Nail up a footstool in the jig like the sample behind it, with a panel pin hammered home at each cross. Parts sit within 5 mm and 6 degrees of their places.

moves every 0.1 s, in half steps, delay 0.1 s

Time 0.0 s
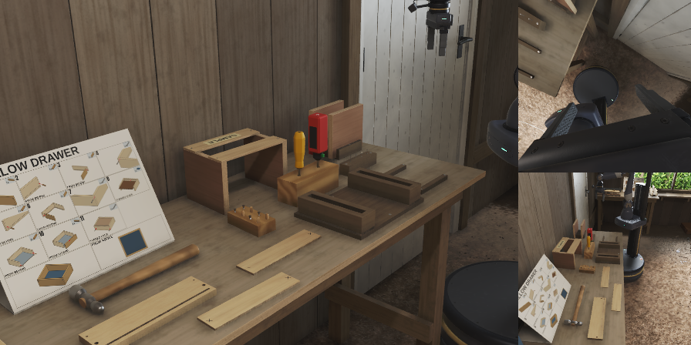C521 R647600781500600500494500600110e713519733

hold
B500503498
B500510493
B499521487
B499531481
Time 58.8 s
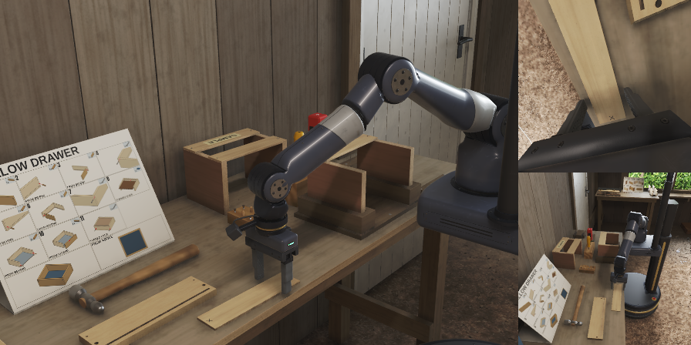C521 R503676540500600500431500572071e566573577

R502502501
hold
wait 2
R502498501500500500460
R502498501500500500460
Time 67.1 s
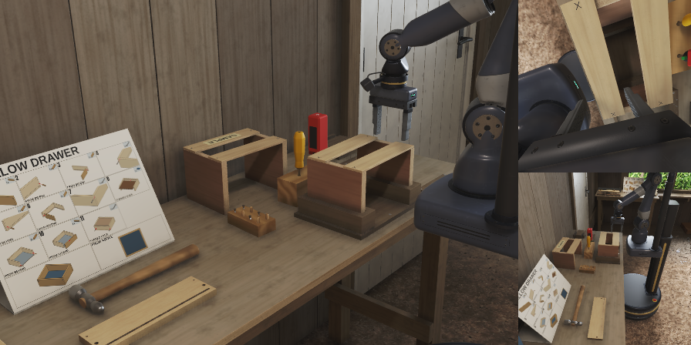C521 R580626635499600499427500568072e647520610

R500500500 B496547499
B496553499
B495558498
B494562498
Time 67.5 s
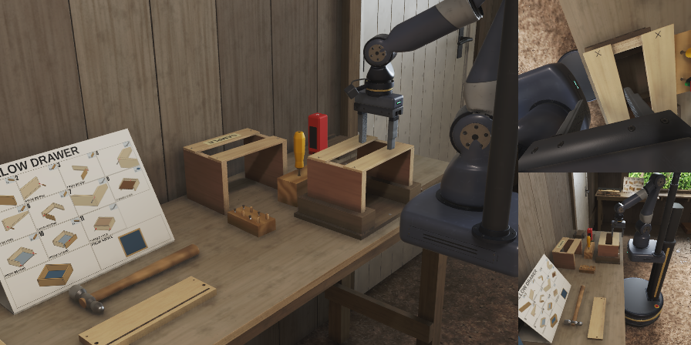C521 R568626618499600499427500569072e635520594

B494566498
B494567499
B494568498
B494568498
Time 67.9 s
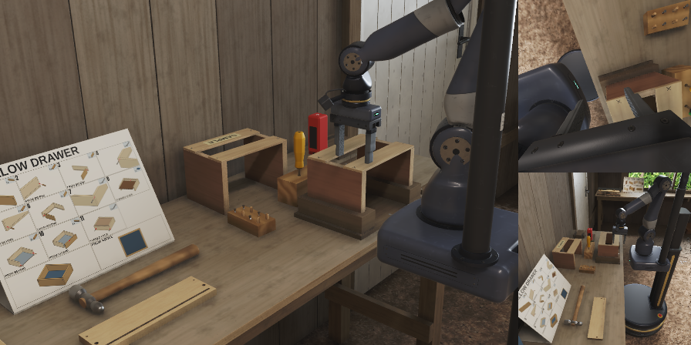C521 R550626595499600500428500569072e618520571

B495567498
B495564499
B495558499
B495553498
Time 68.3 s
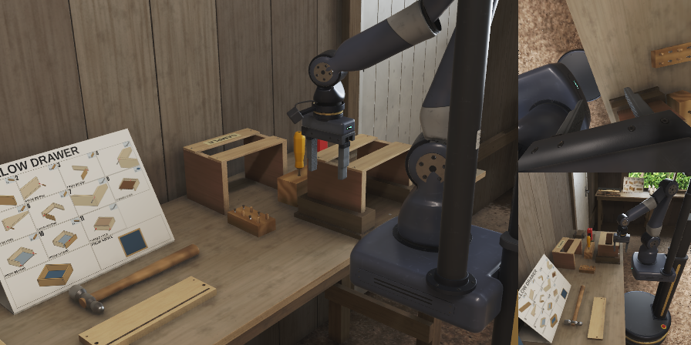C521 R533626572499600500428500569072e600520547

B496547498
B497540499
B497532500
B498524499
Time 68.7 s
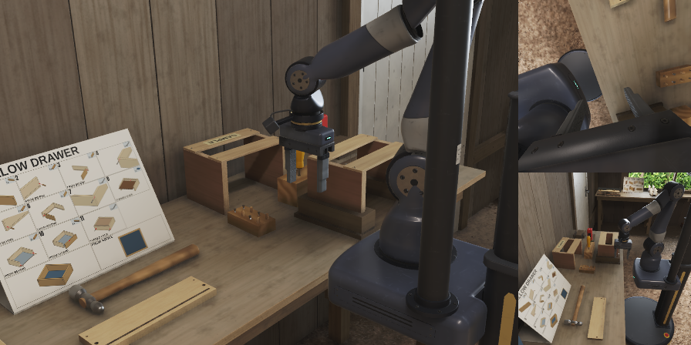C521 R521626557499600500428500570072e587520531

B499515499
hold
hold
hold
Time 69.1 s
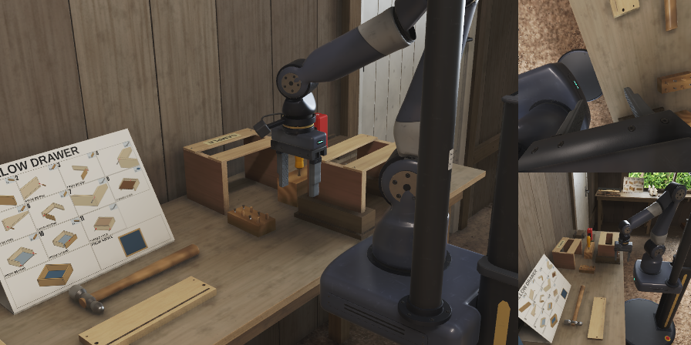C521 R518626552499600500428500570072e583520525

hold
hold
R475508497
R445518494502500501497
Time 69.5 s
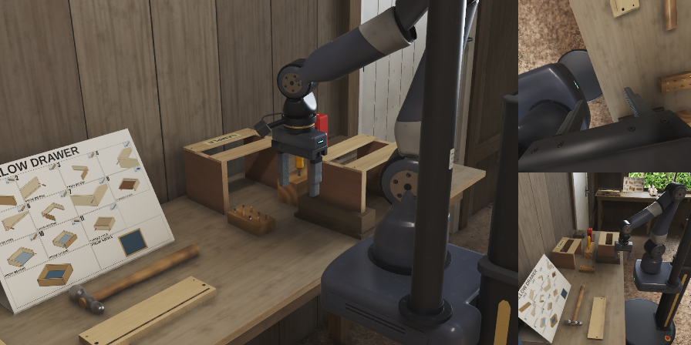C521 R517626552499600500428500570072e583520525

R421526494
R409528492503500504500
R403530489
R401530489503500504500
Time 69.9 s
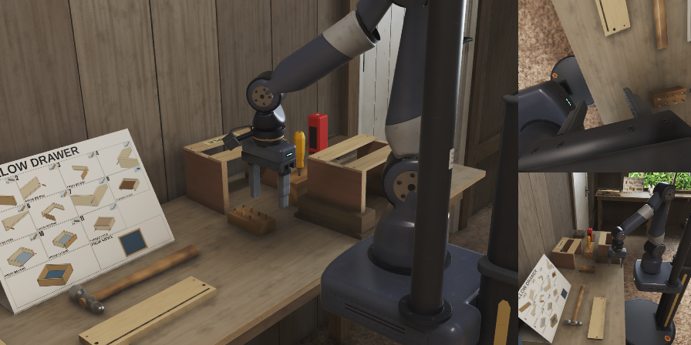C521 R499632550498600501428498570069e566519532

R401532490503500504500
R401530489502500505497
R403530489
R403530489503500504500
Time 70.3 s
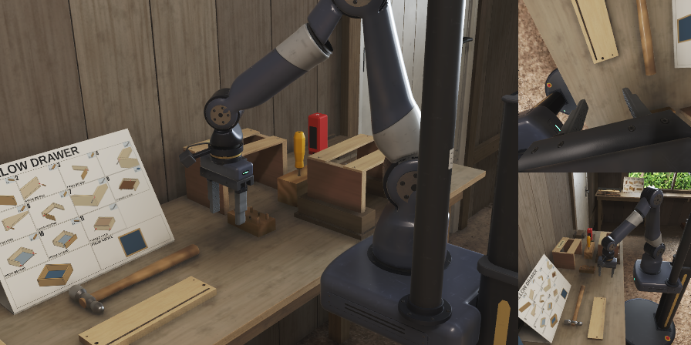C521 R477639547497600503428495570066e545523535

R403530489503500504500
R401530489503498504500
R402530491503500504500
R403530489503500504496
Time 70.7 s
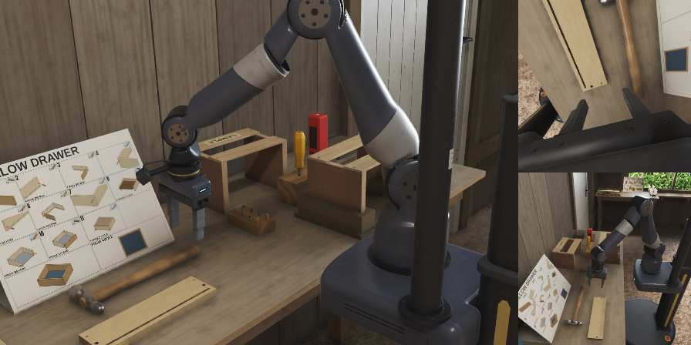C521 R456646545495600505428493569066e526532535

R403530489502500505500
R403528489502500505495
R405528490503500504500
R407528491
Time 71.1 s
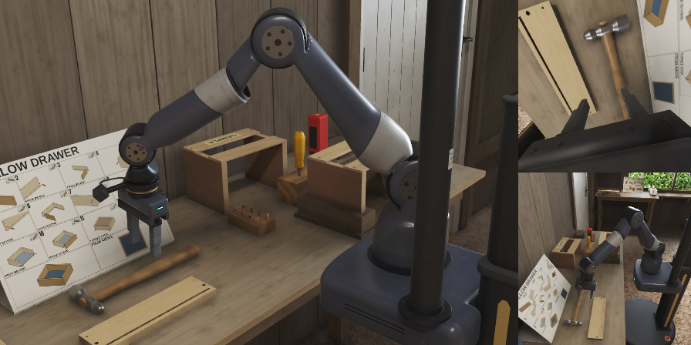C521 R434653542493600507429490569061e510544534

R422524492503498504500
R441518494
R470508497
hold
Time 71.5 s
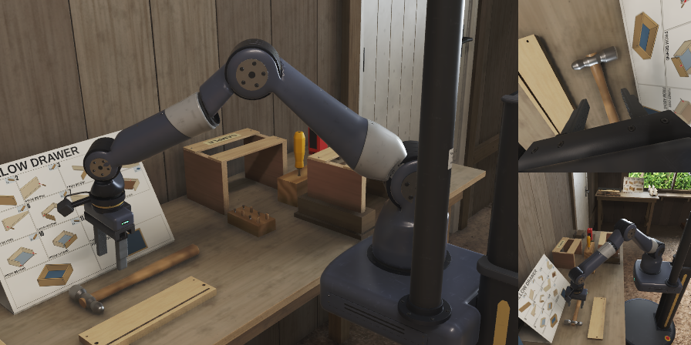C521 R418658540492599509428488568061e498557533

hold
hold
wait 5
R503496499
hold
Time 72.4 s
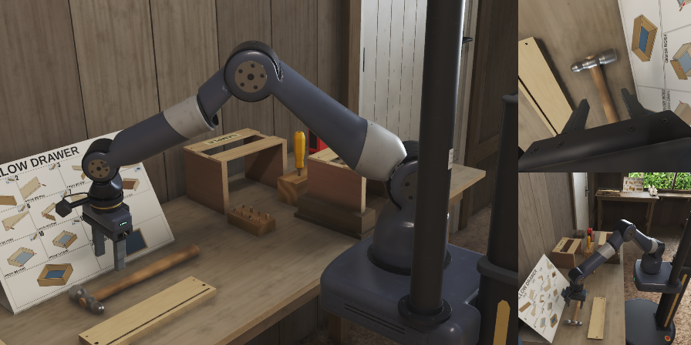C521 R418658540492599509428488568061e497558533

hold
hold
R499516497500500500491
R496534494499500502483
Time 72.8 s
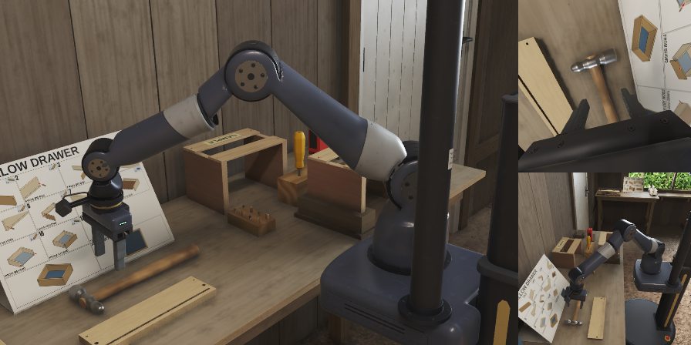C521 R418658540492599509428488568060e497558533

R496542494
R496540494500498500492
R498538495
R499536497500500500497
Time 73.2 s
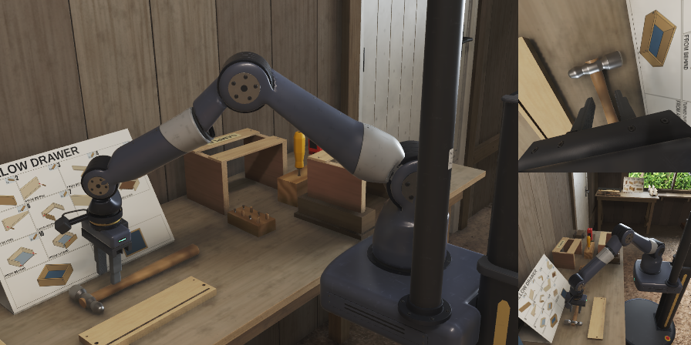C521 R417669538492599508428488568039e493564532

R501530498
R502526501
R502514501
hold
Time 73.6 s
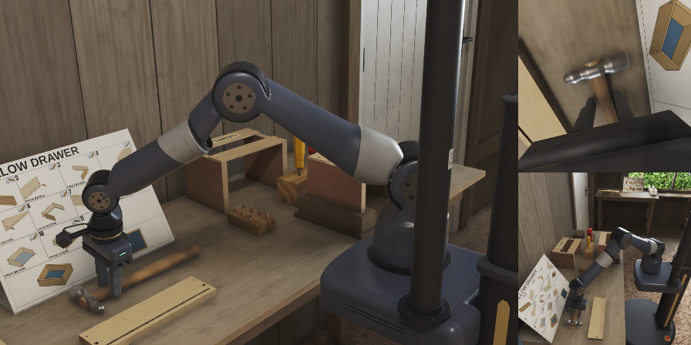C521 R417675538492599508428488568036e491567532

R503498499
R503498499499500502464
hold
hold
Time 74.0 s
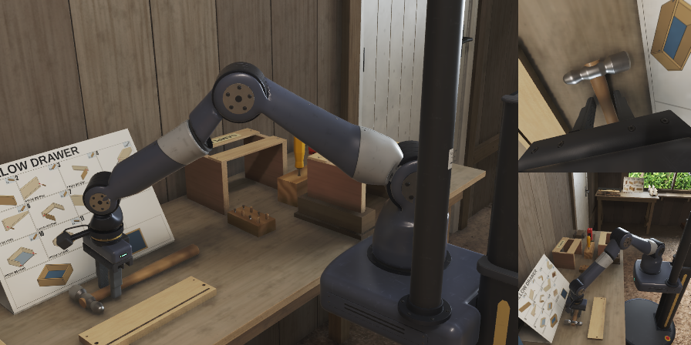C521 R417675538491599508428488568031e491567532

hold
hold
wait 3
R502480501
R504462502
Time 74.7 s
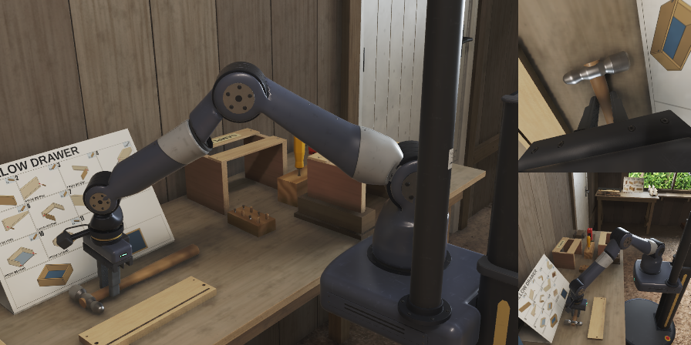C521 R417675538491599508428488568024e491567532

R508444506502504501500
R518436513502510501500
R535438530499520502500
R551446546499530502500
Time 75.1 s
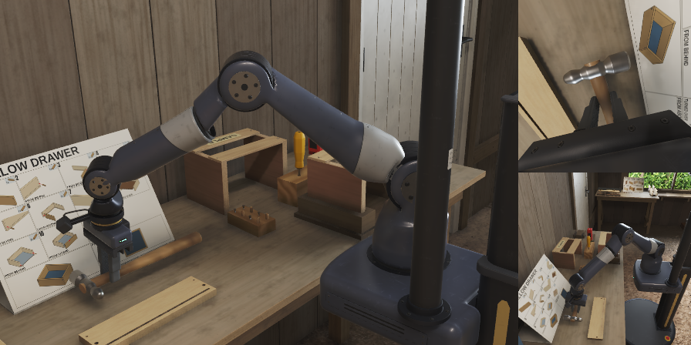C521 R418665540491599509430488571024e495561533

R559450552500534500500
R560452551500534500500
R559452552500534500500
R559454552500534500500
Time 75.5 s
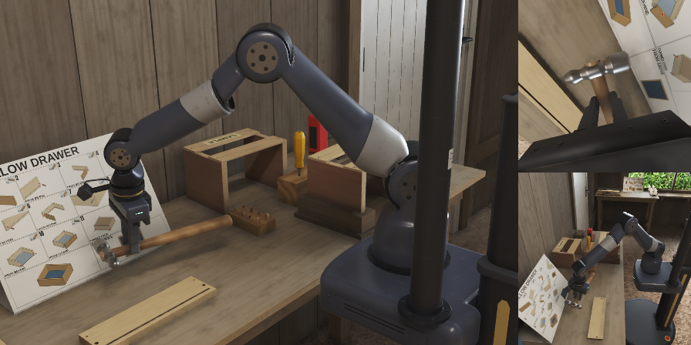C521 R430655550493599510450488586024e504549537

R562458552500536500500
R564464552500536500500
R565474555500534500500
R564484557500534500500
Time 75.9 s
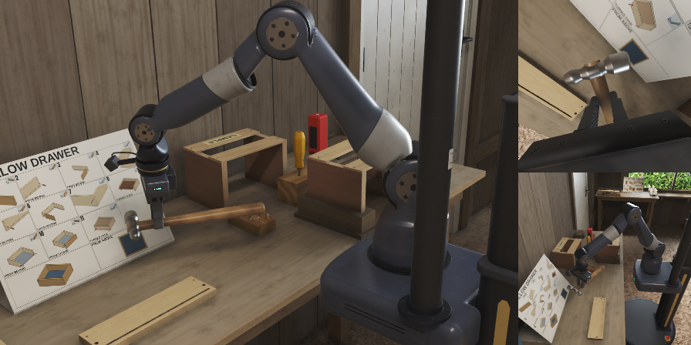C521 R443646562496599511475488596024e514540542

R566486558500534500500
R568484557500534500500
R566478556502534501500
R565472555502534501500
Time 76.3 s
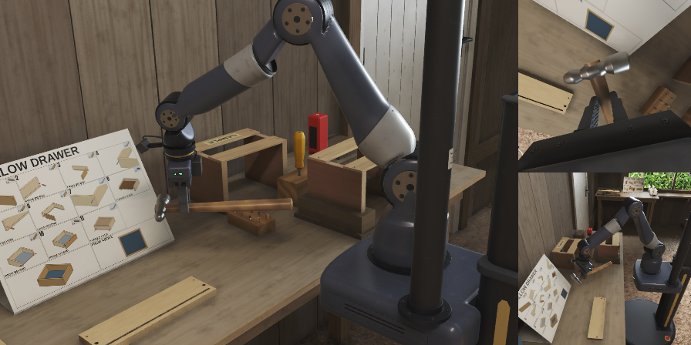C521 R457644575500599511501489599024e522535547

R565468555500534500500
R565466555500536500500
R565466555500536500500
R563466554500534500500
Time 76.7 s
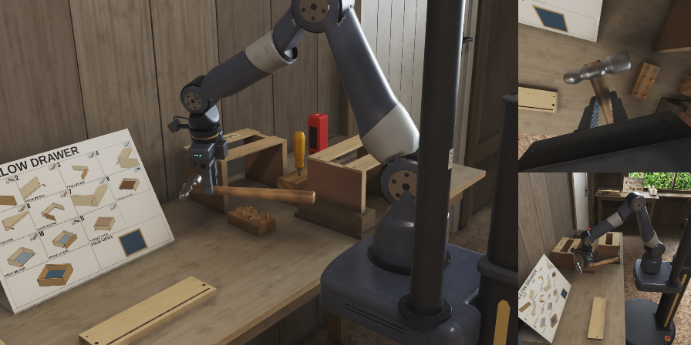C521 R470638587502599511528489595024e532531550

R563466554502534501500
R563466554502534501500
R562466552500534500500
R558468550500532500500
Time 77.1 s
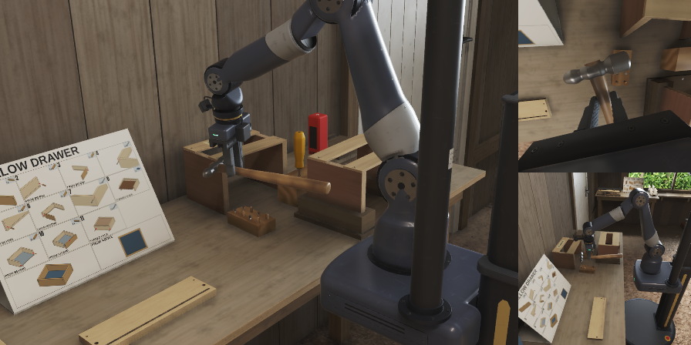C521 R484631600505599510552489585024e540527552

R550472544502528501500
R539478534502520501500
R521486517500510500500
R506492505
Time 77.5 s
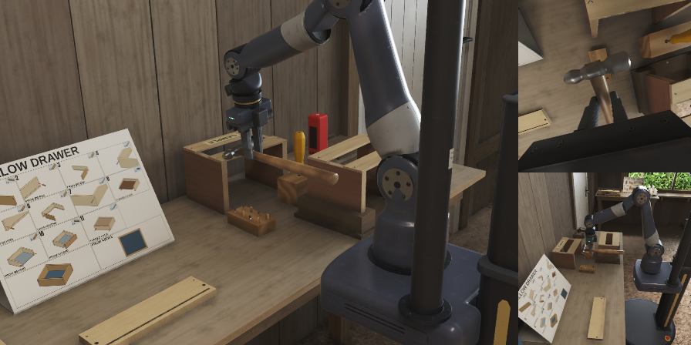C521 R495626609507599509569489572024e546526554

hold
R501496498503500499500
hold
hold
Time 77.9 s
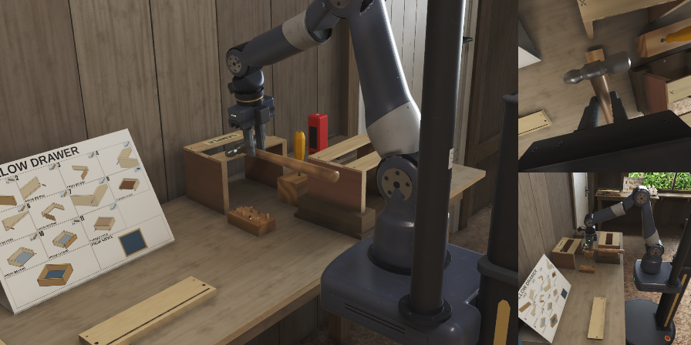C521 R495625610507599509569489571024e546526554

hold
B499496500
B495486500
B489473499
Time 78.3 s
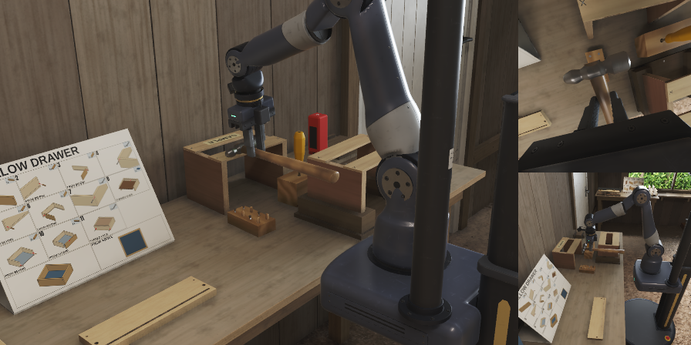C521 R495625610507599509569488571024e546526554

B484460499
B481451498
B479447498
R502498501 B480449499
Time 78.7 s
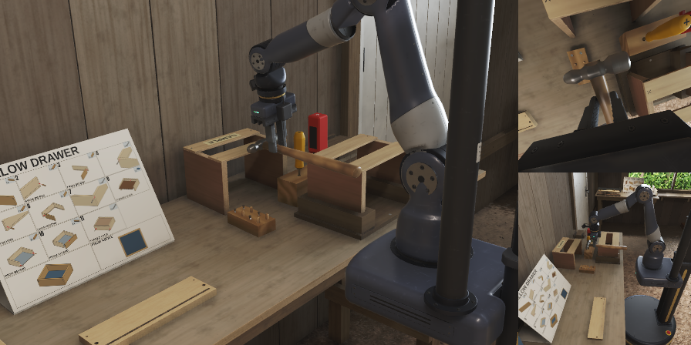C521 R511625618507599509570488571024e562526562

B482455499
B486463499
B491476499
B496490500
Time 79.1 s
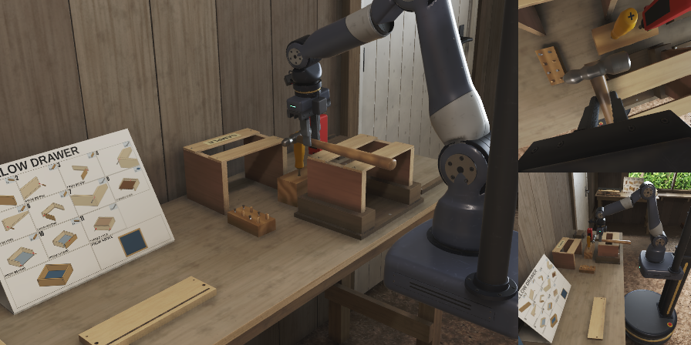C521 R533625628507599509570489570024e584526572

B498492500
R497496496 B496481500
B493465500
B490453500
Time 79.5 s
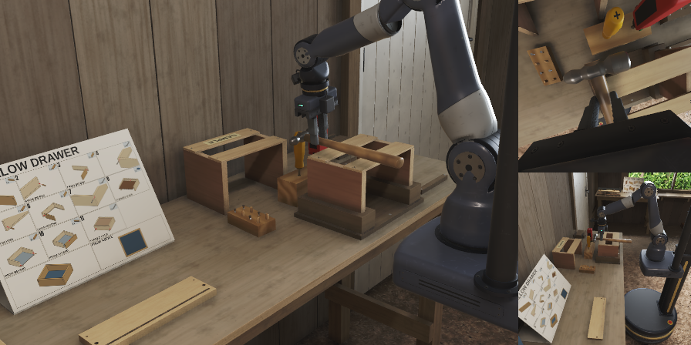C521 R536625630508599510570488570024e587526575

B489445500
B488442500
B489444501
B490451501
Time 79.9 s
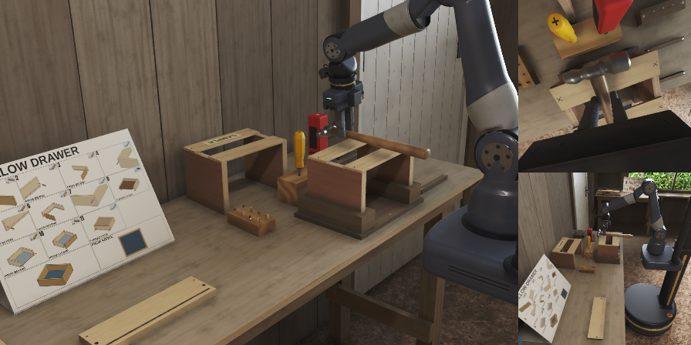C521 R559625646507599509570488570024e611526592

B492460500
B494471500
B497486500
hold
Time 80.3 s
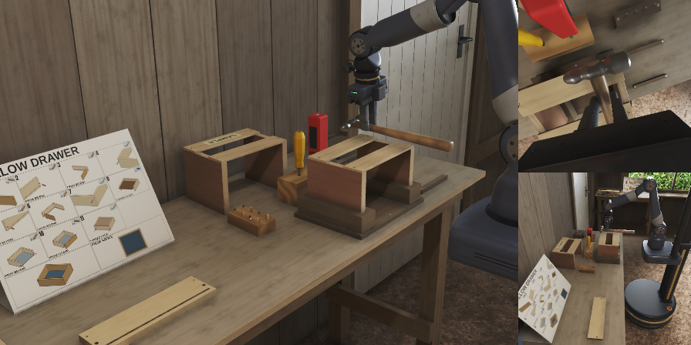C521 R571625655507599509570489571024e621526599

hold
hold
hold
R494504504500496504500
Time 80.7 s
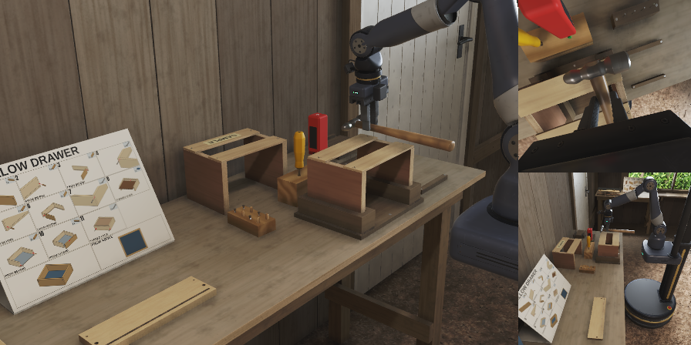C521 R571625655507599509570488571024e622526599

R487512505501494507500
R491508505500496504500
hold
hold
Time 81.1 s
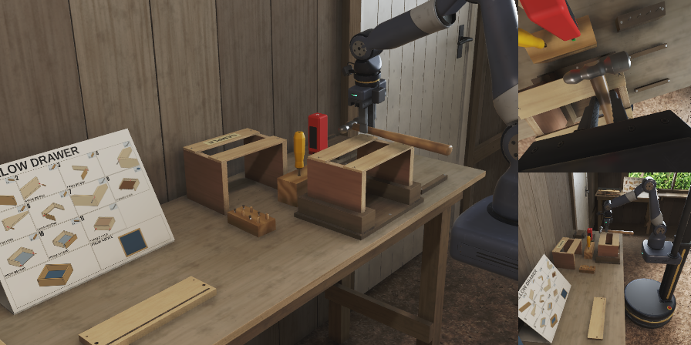C521 R569627656504599509568490573024e621527600

hold
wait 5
R501498498
R499498497
hold
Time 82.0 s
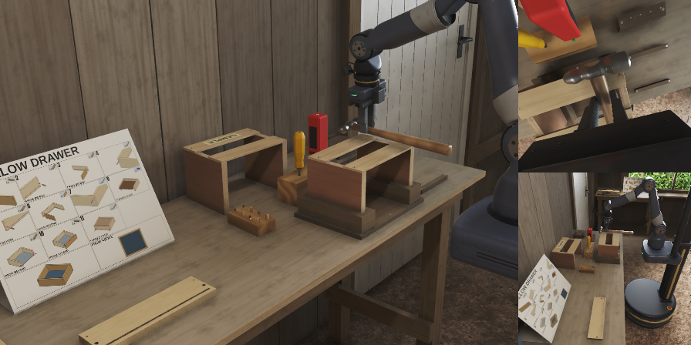C521 R569628656504600509568491573024e621527600

hold
R503496499
R504496502
R513504510
R522512519500500500500
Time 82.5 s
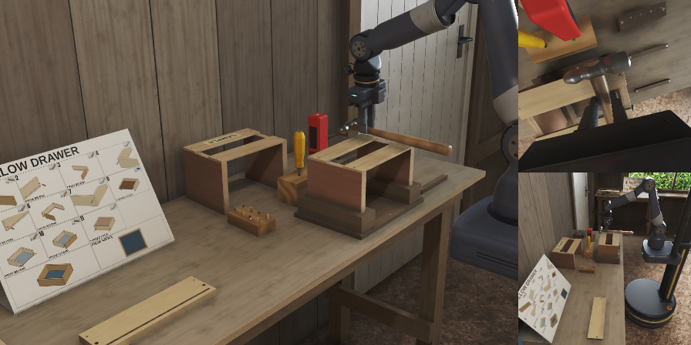C521 R569628656504599509568491573024e621527600

R523516522498500499500
R518514518
R511512510
R505510503
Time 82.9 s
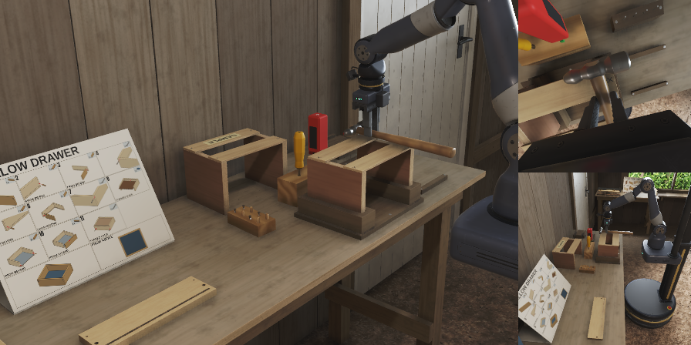C521 R573632661504600508568491573024e621528603

R503504499
hold
hold
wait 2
R503502499500500500515
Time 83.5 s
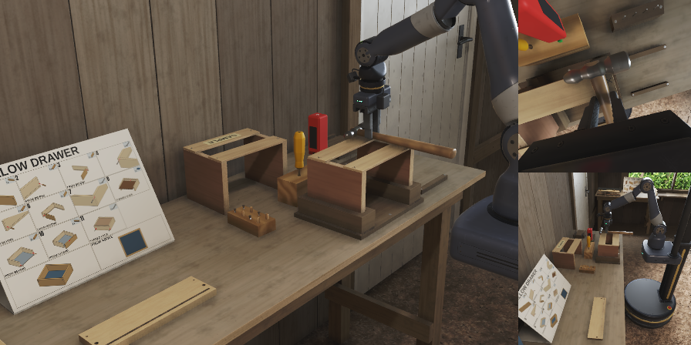C521 R574633661504600508568491573024e620528604

hold
hold
hold
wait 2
R500476500
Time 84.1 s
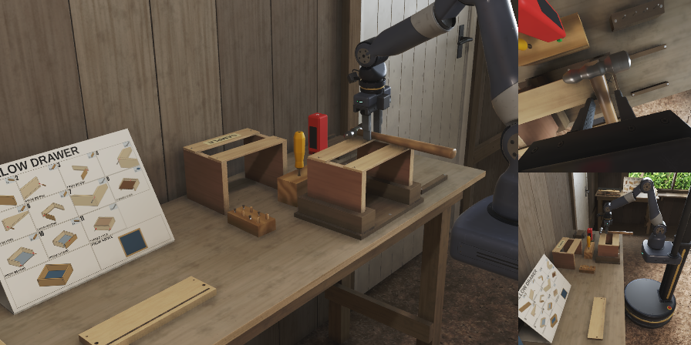C521 R574633661504600508568491573039e620528604

R500452504500500500497
R496440527504500506500
R490442553507500512495
R486460580511500519500
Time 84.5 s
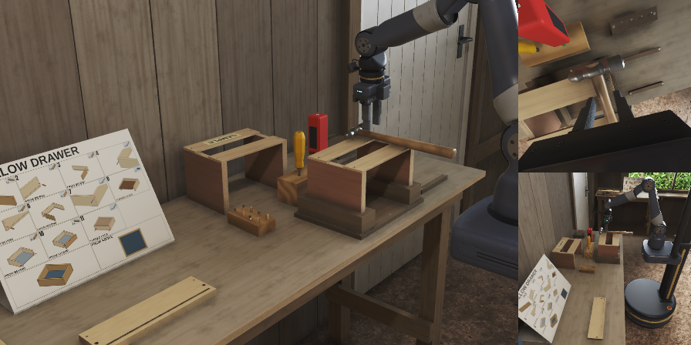C521 R573623665501599510568492573031e623527603

R482482598514498522495
R479494605514498522500
R479496605514498522495
R480502603515498525500
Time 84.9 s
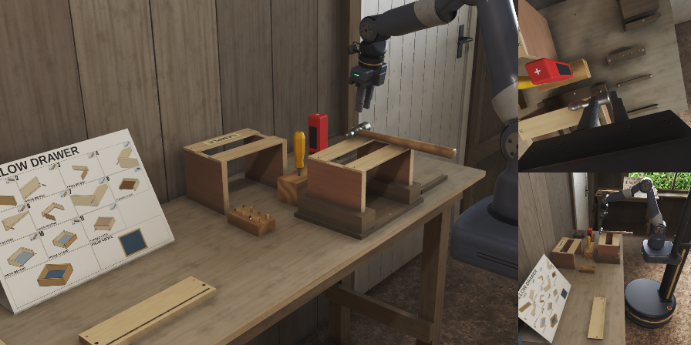C521 R569619683487598518569495573026e623529609

R481512600515498525500
R486540582513498519500
R489570555509498513500
R493590528
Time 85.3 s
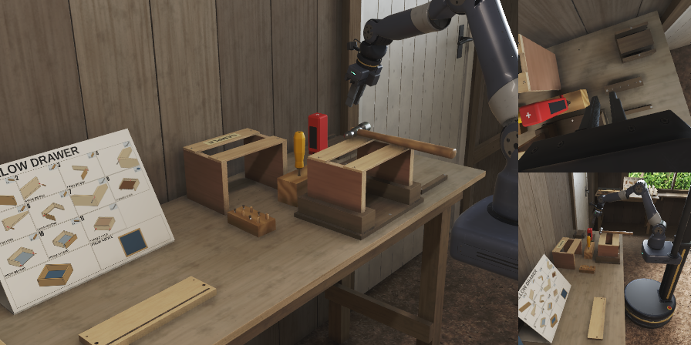C521 R565623704472592527568500573021e621536621

R499600506502500501497
R501602498
R502600496
R502584496
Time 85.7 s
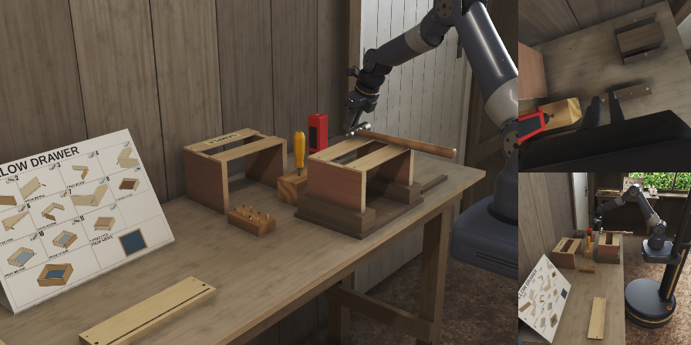C521 R564645708469591528567500574018e617544630

R501564498
R501534498
hold
hold
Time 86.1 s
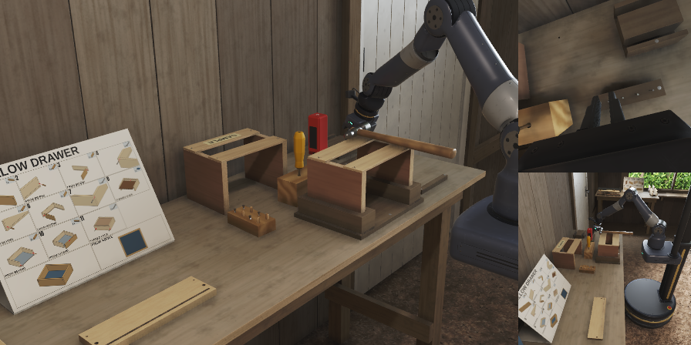C521 R564659708469591528568500574018e614550635

hold
R503498499
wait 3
R504512500501502503500
R506524501
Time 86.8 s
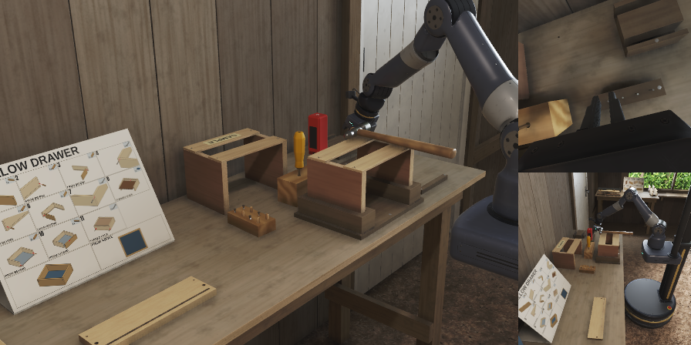C521 R564659708469591529568500574018e614550635

R506524501
R504518500
hold
hold
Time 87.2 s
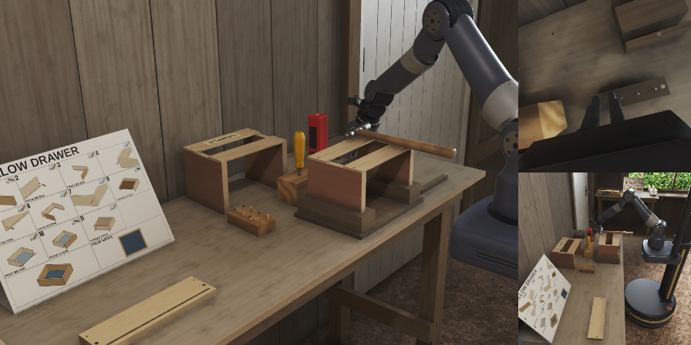C521 R565664708469590529568500573018e614552637

hold
R501498498
hold
hold
R499498497
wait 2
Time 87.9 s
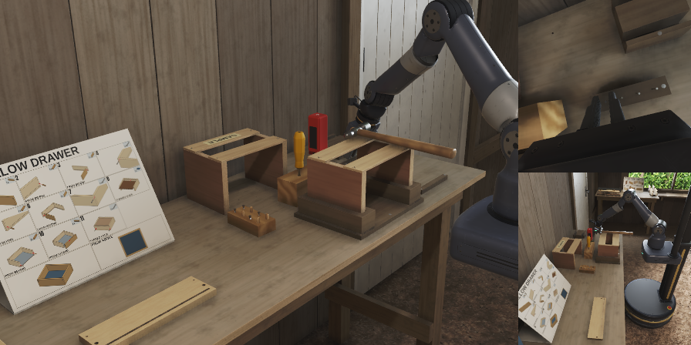C521 R565664708469590529568500573018e613553637

hold
hold
R501498498500500500483
hold
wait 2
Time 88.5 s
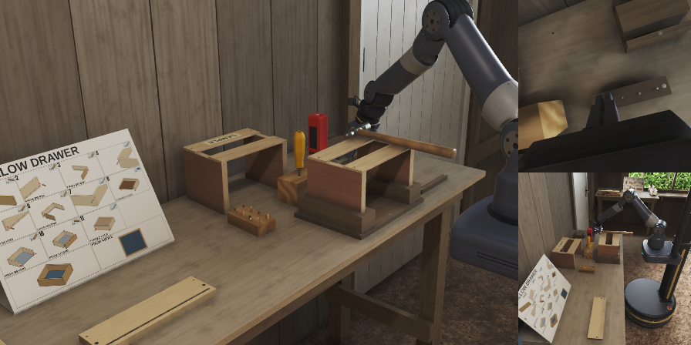C521 R564664708469590529568500573003e613553637

hold
hold
R503486499
R504472497
R503456493500496500500
